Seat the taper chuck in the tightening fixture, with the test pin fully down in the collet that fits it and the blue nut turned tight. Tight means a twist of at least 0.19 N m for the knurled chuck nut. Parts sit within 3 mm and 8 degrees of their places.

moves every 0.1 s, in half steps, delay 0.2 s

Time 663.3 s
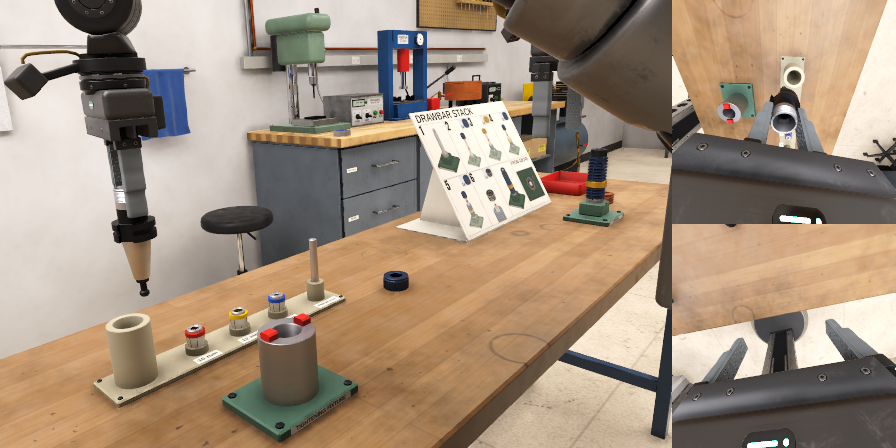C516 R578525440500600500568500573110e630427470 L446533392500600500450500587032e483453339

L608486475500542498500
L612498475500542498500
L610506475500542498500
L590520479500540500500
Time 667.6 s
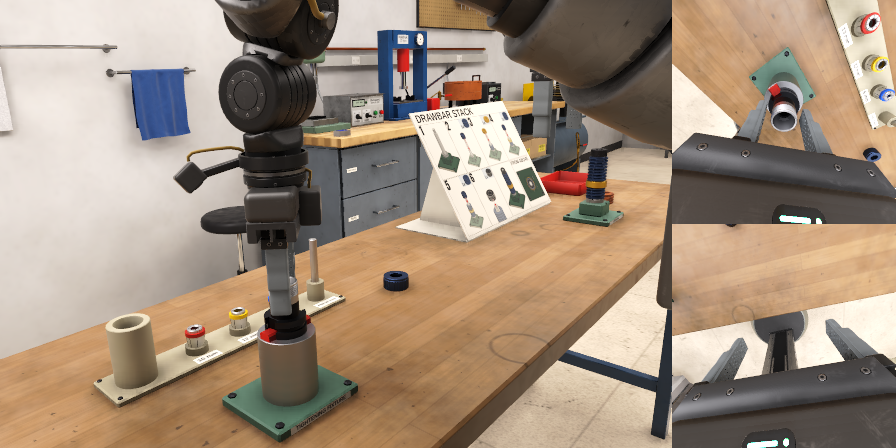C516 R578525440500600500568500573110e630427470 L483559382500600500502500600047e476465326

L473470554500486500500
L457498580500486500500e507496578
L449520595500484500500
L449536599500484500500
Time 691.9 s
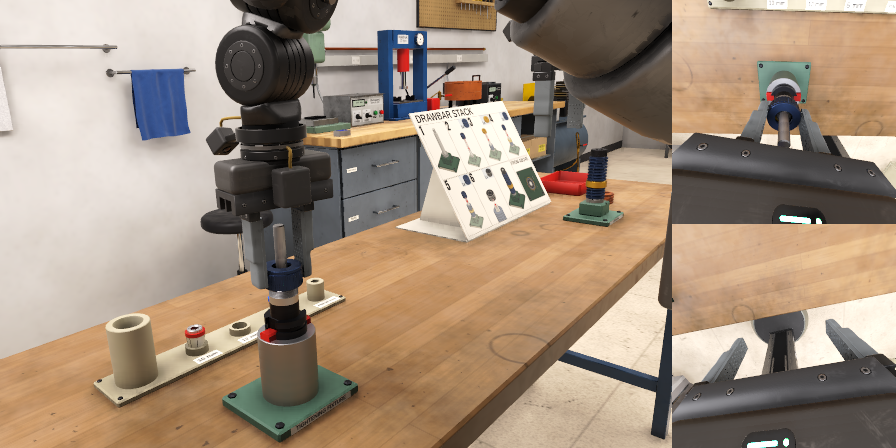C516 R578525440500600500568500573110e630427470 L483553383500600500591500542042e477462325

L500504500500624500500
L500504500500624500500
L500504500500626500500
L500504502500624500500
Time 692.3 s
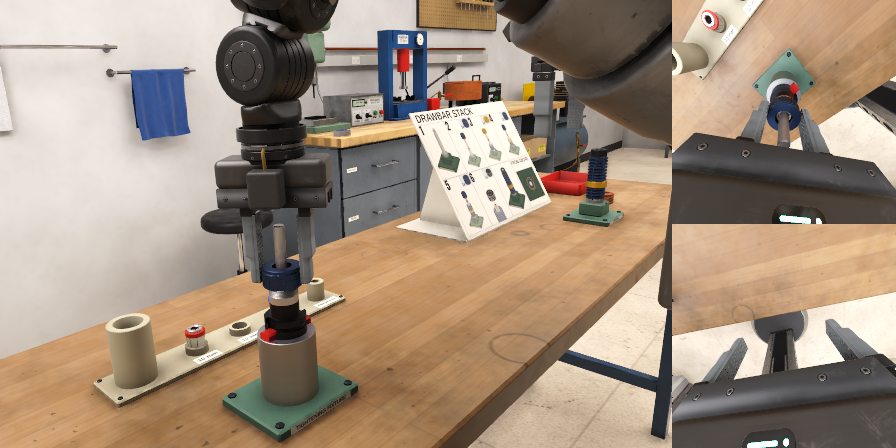C516 R578525440500600500568500573110e630427470 L483554383500600500593500463042e477462325

L500504502500624500500
L500504502500624500500e502494502
L500504502500624500500
L500504502500624500500e494512498
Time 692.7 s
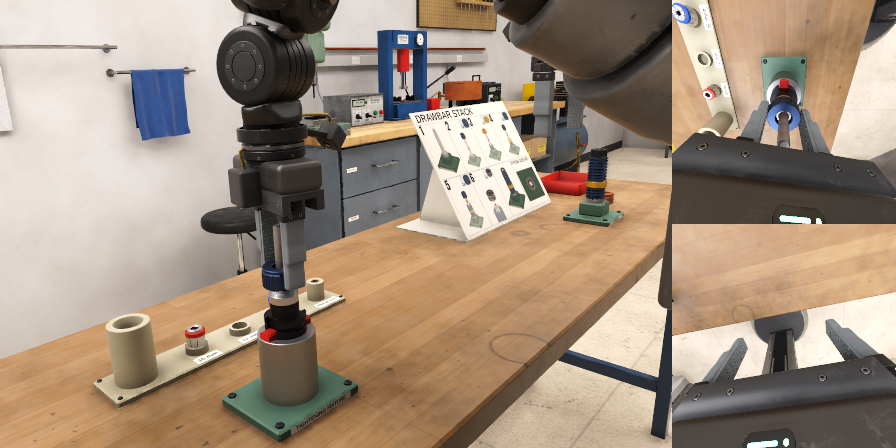C516 R578525440500600500568500573110e630427470 L483554383500600500545500410042e477462326

L500504502500624500500
L498504502500626500500
L500504502500624500500e500498500
L500504502500624500500
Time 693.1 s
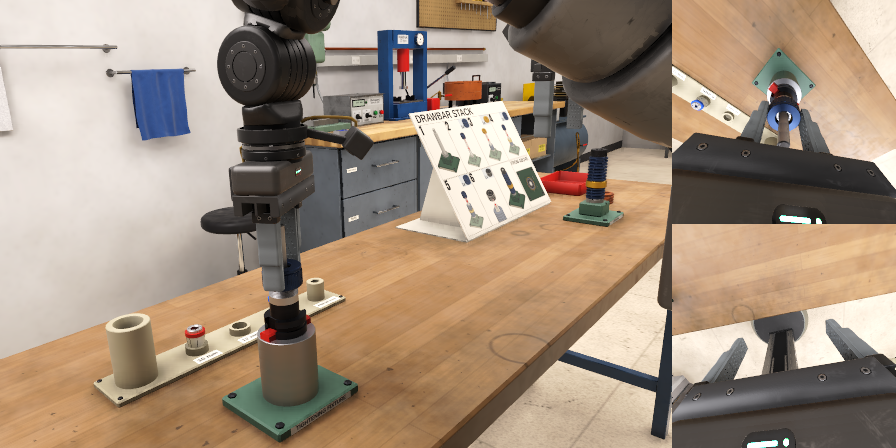C516 R578525440500600500568500573110e630427470 L483554382500600500463500407042e477463325

L500504502500624500500e504492502
L500504502500624498500
L500504502500624498500
L500504502500624500500e494510498
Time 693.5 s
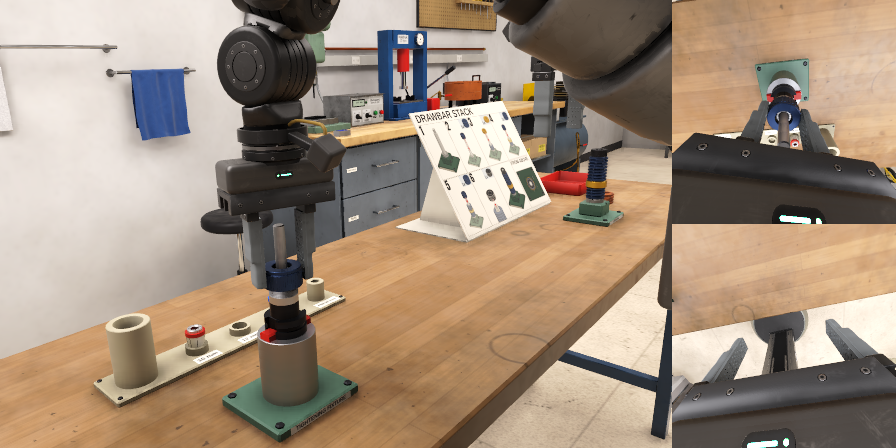C516 R578525440500600500568500573110e630427470 L483554382500600500407500465042e477462325

L500504502500624500500
L500504502500626498500
L500504502500626498500
L500504502500626500500
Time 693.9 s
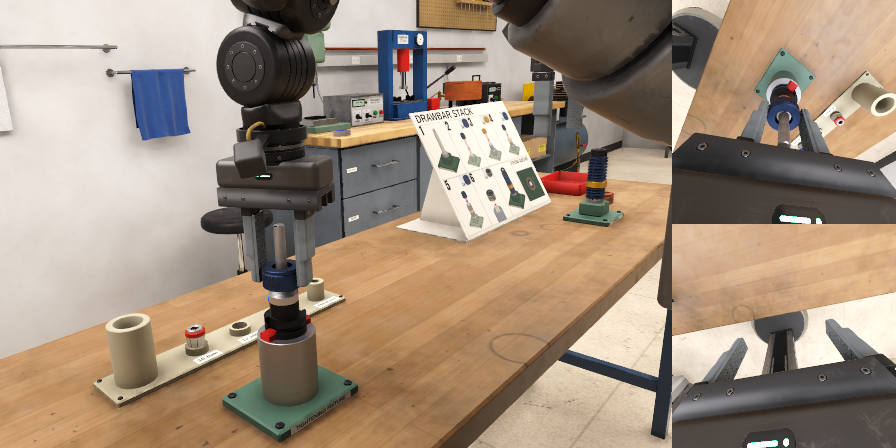C516 R578525440500600500568500573110e630427470 L483554382500600500416500554042e477463325

L500504502500622500500e504494504
L500504502500602500500
L500504502500578500511
L502504502500546500500
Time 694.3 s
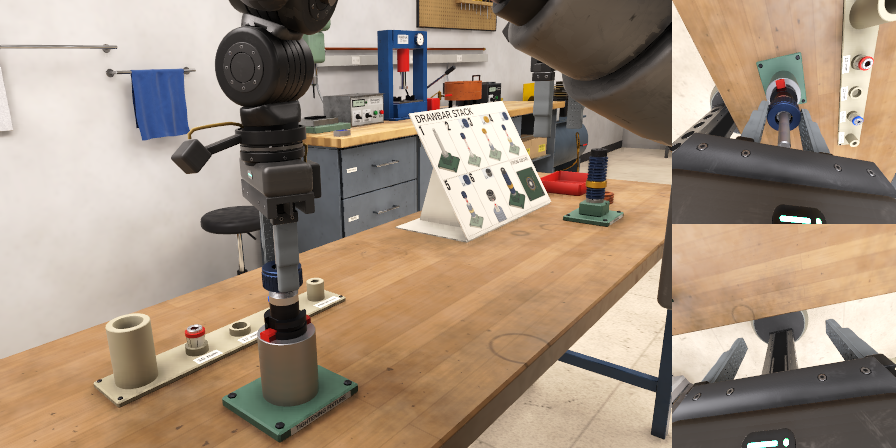C516 R578525440500600500568500573110e630427470 L483554382500600500480500598042e477462325

hold
hold
hold
hold
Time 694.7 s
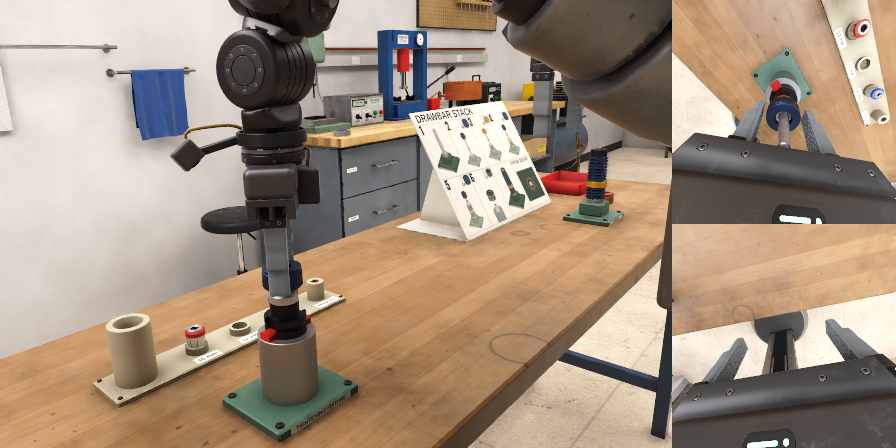C516 R578525440500600500568500573110e630427470 L483554383500600500500500600053e477462326

L500500498500456500500
L500500500500412500500e498502500
L500500500500386500500
L500500500500384500500
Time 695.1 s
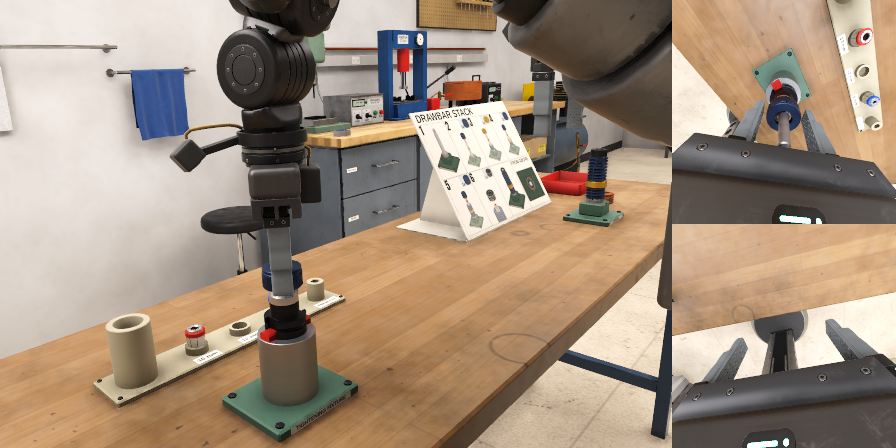C516 R578525440500600500568500573110e630427470 L483554383500600500482500598053e477462325

L500500500500384500500e498506500
L500500500500384500500
L500498502500384500500
L500500500500384500500e498504500
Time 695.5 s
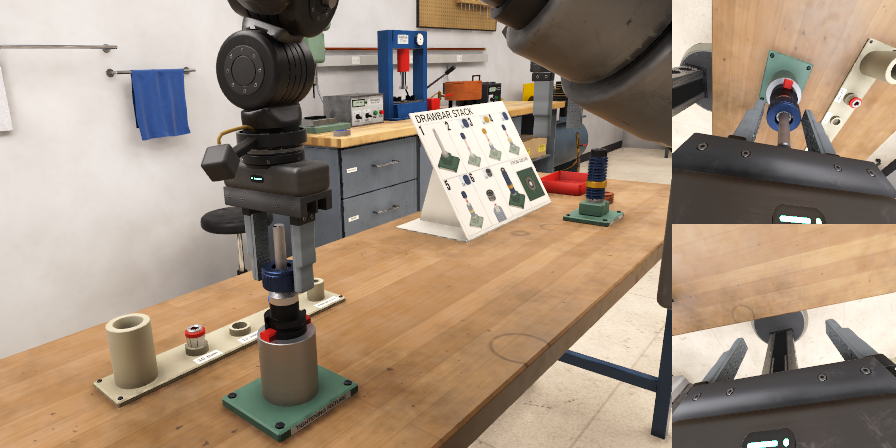C516 R578525440500600500568500573110e630427470 L483554383500600500418500557053e476463325

L500500500500384500500
L500500500500384500500
L502500500500384500500
L500500500500384500500e498504500
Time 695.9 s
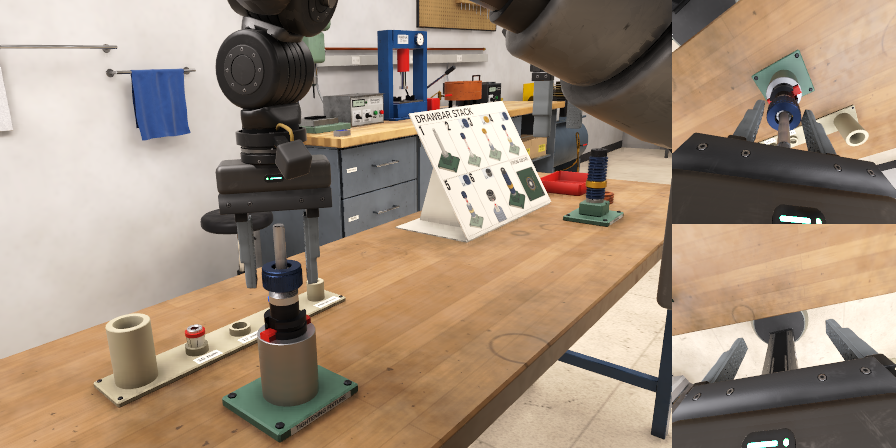C516 R578525440500600500568500573110e630427470 L483554383500600500404500471053e476465325

L500500498500384500500
L500500500500384500500
L502500500500384500500e498504500
L500500500500384500500
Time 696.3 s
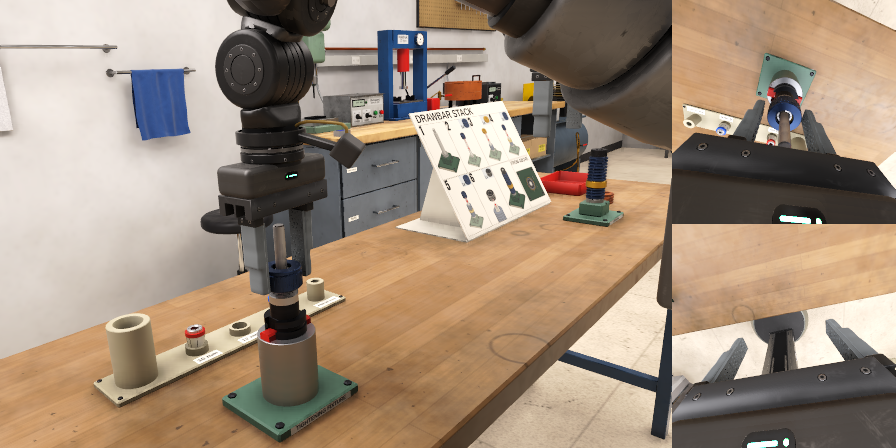C516 R578525440500600500568500573110e630427470 L483554383500600500453500412053e475466325

L500500500500384500500
L500500500500384500500e498504500
L500500500498384500500
L500500500500384500500
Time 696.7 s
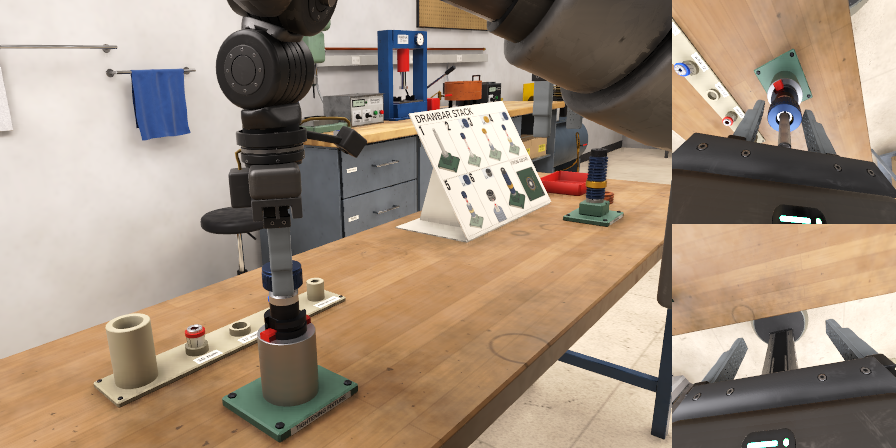C516 R578525440500600500568500573110e630427470 L483554383500600500531500405053e475467325

L502500500500384500500e498506500
L502500500500384500500e504492500
L500500500500384500500e508482504
L500498500500386500500
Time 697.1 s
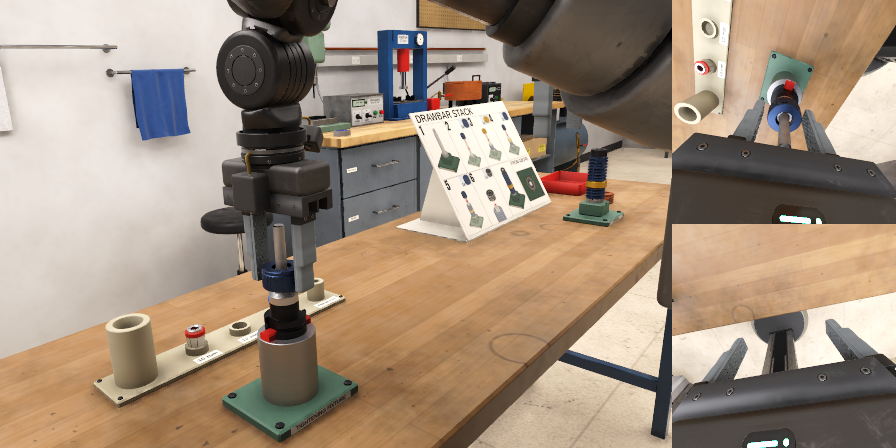C516 R578525440500600500568500573110e630427470 L483554383500600500589500455053e475467325

L500498500500384500500
L500500500500390500500e498504498
L500502500500428500500
R500500500 L500500500500470500500
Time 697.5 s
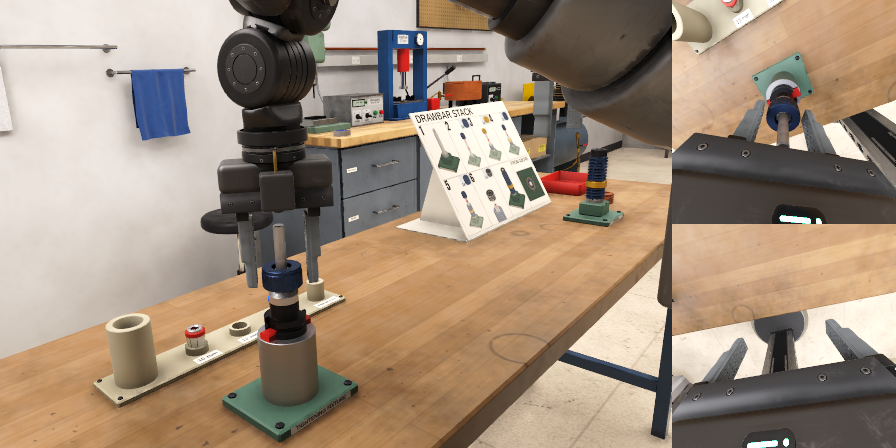C516 R578525440500600500568500573110e630427470 L483554383500600500598500522053e475467325

hold
L500500500500500500477
hold
hold
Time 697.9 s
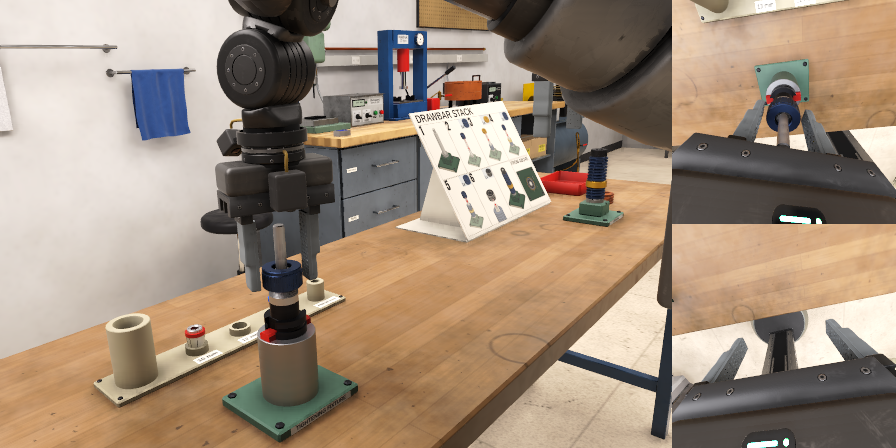C516 R578525440500600500568500573110e630427470 L483554383500600500590500543052e475467325

hold
hold
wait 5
L500502500500546500500
L500502500500592500500e502496500
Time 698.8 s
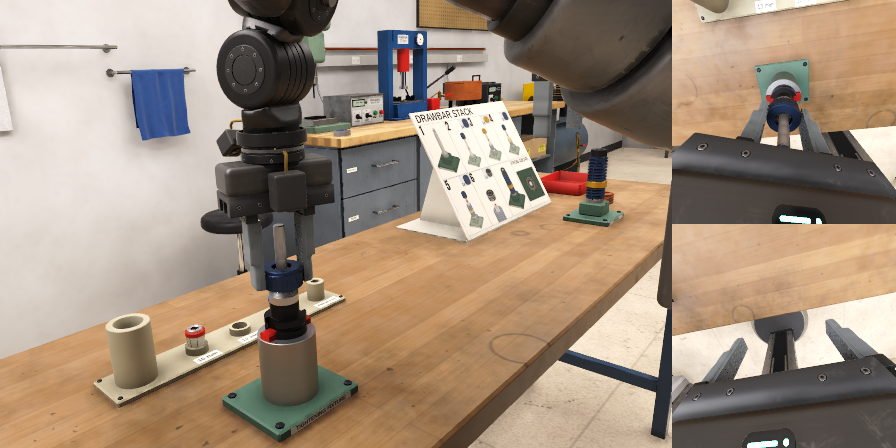C516 R578525440500600500568500573110e630427470 L483554383500600500590500543042e475467325

L500502500500620500500
L500502498500622500500e504492500
L498502498500622500500
L498502498500622500500
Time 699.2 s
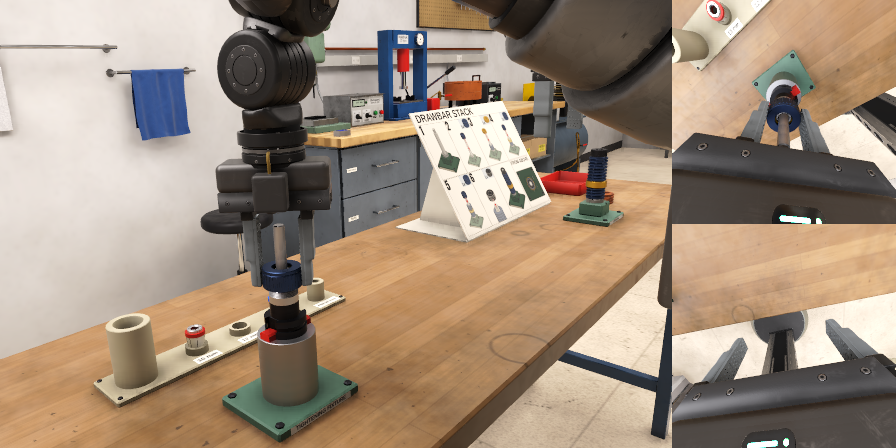C516 R578525440500600500568500573110e630427470 L483554383500600500597500474042e475466325

L498502500500624500500e504494502
L498502500500622500500
L498502500500622500500
L496502500500622500500e504492504
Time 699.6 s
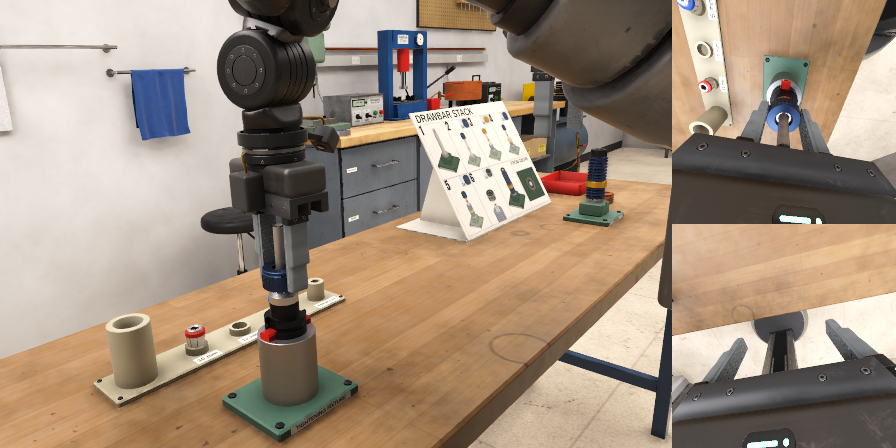C516 R578525440500600500568500573110e630427470 L483554383500600500546500411042e476465325

L496502500500622500500
L496502502500622502500
L498502502500624502500e504492504
L496502502500624500500
